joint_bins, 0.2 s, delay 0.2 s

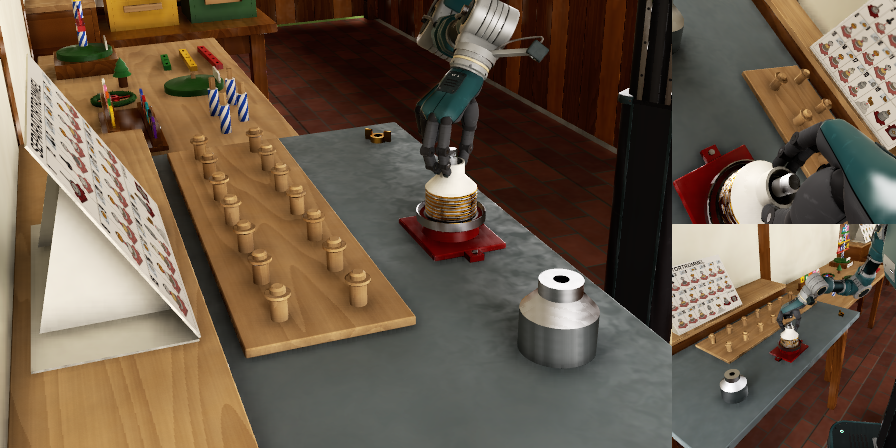R joints 8 32 -37 125 3 -83 48, 435 -98 125, 1 -1 -100, 100 -2 1, 35, tips 15 19 124, 24 69 126, 7 70 125, -10 41 59, -22 41 54. Torso joints 825. Base. Camera 1467 656 615, -65 -63 -42, -68 73 -4

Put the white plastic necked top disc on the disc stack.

128 128 128 128 128 128 128 111 128 126 128 128 130 128 128 130 128 128 128 128 128 128 128 128 128 128 128
